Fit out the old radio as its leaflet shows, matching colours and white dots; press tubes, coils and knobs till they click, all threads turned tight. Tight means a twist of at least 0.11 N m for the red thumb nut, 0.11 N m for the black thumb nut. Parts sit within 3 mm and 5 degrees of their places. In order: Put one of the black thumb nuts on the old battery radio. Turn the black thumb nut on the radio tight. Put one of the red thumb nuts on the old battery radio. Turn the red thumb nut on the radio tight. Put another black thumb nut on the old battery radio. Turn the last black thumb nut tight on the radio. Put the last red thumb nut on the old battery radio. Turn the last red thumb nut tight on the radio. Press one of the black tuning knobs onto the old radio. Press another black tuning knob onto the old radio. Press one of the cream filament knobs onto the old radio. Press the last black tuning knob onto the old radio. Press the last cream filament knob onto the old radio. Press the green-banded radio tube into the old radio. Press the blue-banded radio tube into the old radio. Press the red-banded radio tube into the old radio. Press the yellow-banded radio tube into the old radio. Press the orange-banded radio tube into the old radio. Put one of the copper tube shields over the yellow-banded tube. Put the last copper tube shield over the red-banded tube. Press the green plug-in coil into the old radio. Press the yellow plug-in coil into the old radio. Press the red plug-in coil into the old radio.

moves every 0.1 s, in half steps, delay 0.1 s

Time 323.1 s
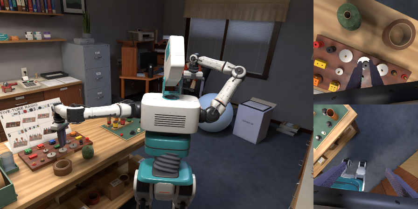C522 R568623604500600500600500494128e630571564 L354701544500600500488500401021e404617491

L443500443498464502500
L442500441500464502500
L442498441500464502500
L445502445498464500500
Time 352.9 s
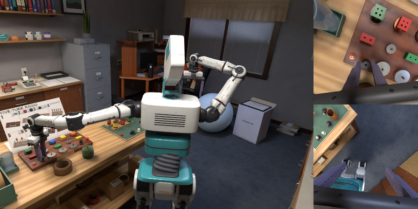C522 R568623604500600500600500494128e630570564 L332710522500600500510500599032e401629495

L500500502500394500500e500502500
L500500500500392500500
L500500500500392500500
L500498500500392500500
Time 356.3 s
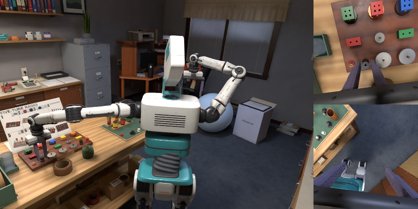C522 R568623604500600500600500494128e630571564 L332711522500600500565500576032e399620498

hold
hold
L500500500500500500494
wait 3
L500500500500500500494
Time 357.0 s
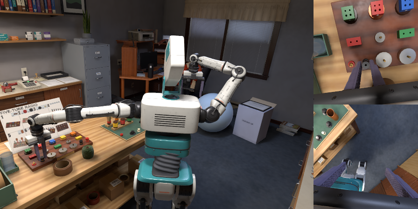C522 R568623604500600500600500494128e630571564 L332711522500600500565500576026e399620498

hold
L500500500500500500494
hold
L500500500500524500500
L500500500500566500500e503512494
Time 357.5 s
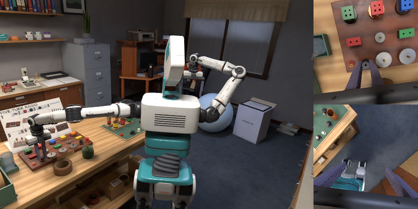C522 R568623604500600500600500494128e630571564 L332711522500600500565500576023e399620498

L500500500500594500500
L500500500500602500500
L500500500500604500500
L500500500500604500500e502510496
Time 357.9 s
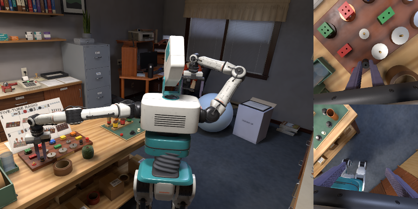C522 R568623604500600500600500494128e630571564 L332711522500600500597500524023e400622497

L502500500500604500500
L502500500500604500500
L502500500500604500500e502510496
L502498500500604500500
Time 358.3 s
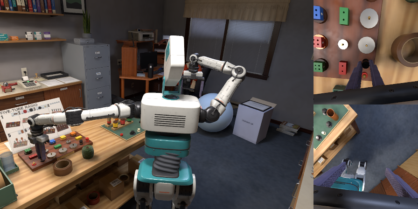C522 R568623604500600500600500494128e630570564 L332711522500600500585500448023e400623496

L502498500500602498500
L502498500500602498500e500510498
L502498500500604500500
L502498500500604500500
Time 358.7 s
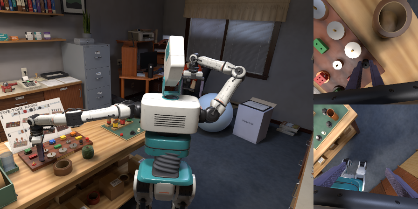C522 R568623604500600500600500494128e630571564 L332711522500600500523500403023e400625496

L502498500500604500500
L502498500500604500500e504506498
L502498498500604500500
L502498498500604500500e500510498
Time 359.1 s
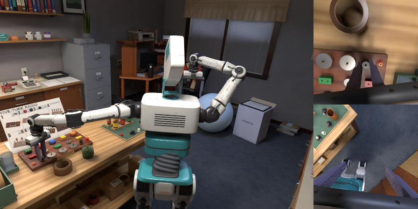C522 R568623604500600500600500494128e630570564 L332711522500600500446500416023e401626495

L502498498500604500500
L502498498500604500500
L502498498498604500500
L502498498498604500500e500506500
